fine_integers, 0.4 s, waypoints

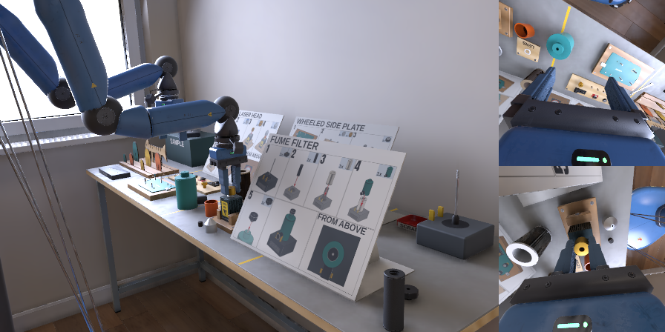R 444 -366 869, 0 0 -100, -96 29 0, 27. L 506 -53 991, 0 0 -100, 0 100 0, 94. Base. Camera -408 -1196 1208, 73 65 -23, 65 -76 -5
44429,-36553,86910,18700,-25228,17,2660,50568,-5314,99051,1,31416,2,9400,0,0,0

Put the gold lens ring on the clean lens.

44413,-36536,86423,13223,-28482,-7,1582,50575,-5319,99033,1,31414,0,9400,11,-6,0
